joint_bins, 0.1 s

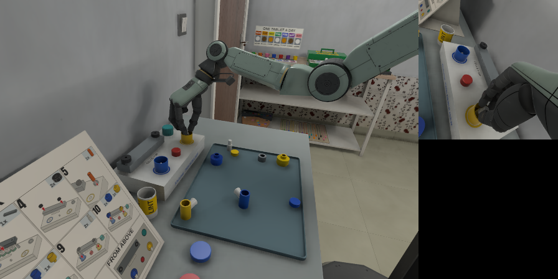R joints 25 40 60 32 -80 -59, 746 -176 909, 0 0 -100, 83 57 0, 6, tips 19 42 149, 31 66 150, 8 68 150, -14 51 69. Torso joints 691. Base. Camera 581 572 1291, 10 -87 -49, -99 -13 4

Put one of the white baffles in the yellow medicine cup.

128 128 128 128 128 128 25 128 126 128 128 131 128 128 131 128 128 128 128 128 128 128 128
